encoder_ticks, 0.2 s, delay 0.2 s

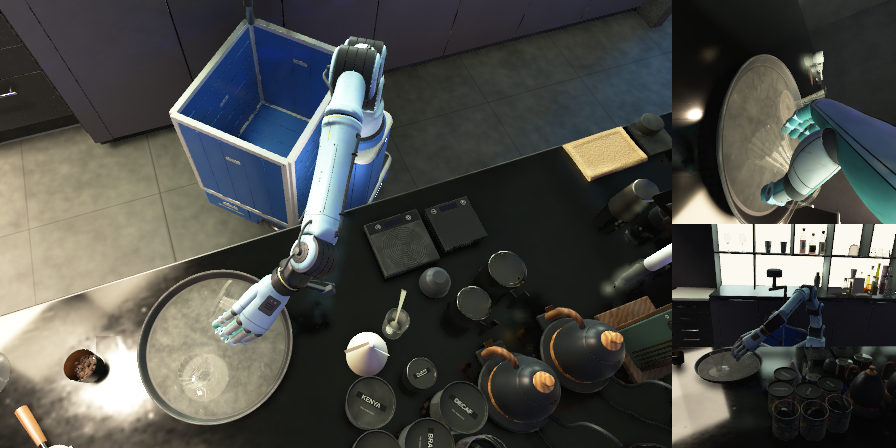R joints 76 26 16 63 -50 51 24, 308 -833 50, -59 -1 -81, 2 -100 0, 91, tips 18 0 148, 25 107 149, 5 110 149, -15 110 145, -32 109 129. Camera 586 -1026 1120, -16 41 -90, 90 42 4
2913,2339,2234,2760,1482,2628,2324,91,18,0,148,25,107,149,5,110,149,-15,110,145,-32,109,129

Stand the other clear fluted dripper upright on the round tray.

2879,2355,2252,2754,1345,2686,2367,81,18,6,148,25,102,149,5,105,149,-15,104,145,-33,106,130
